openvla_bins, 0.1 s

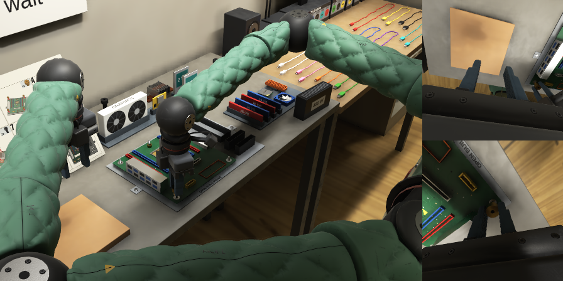R -86 115 1185, -3 82 57, 41 53 -74, 21. L -295 56 1037, -3 82 57, 65 -42 64, 42. Camera 823, 3 -82 -57

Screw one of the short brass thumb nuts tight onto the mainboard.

128 130 129 128 128 128 0 128 128 128 128 128 128 98
